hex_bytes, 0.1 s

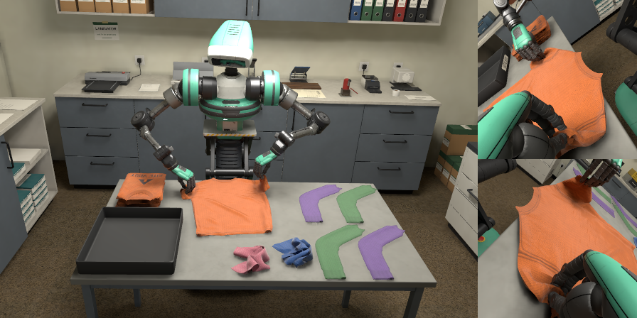R -219 996 1694, 0 100 -1, 100 0 -5, 0, tips 17 45 121, 22 59 126, 4 56 125, -12 51 122, -28 53 110. L 142 930 1739, 1 100 0, 99 -1 14, 0, tips 18 -45 122, 23 -58 126, 4 -54 124, -12 -51 122, -28 -53 110. Base. Camera 1012, 1 44 90, 100 -3 0

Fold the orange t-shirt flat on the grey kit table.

800800800800800800FFF8008008008008008008008008008008008008008008008037A67A87E9801800FFF800800800800800800800800800800800800800800800800800800
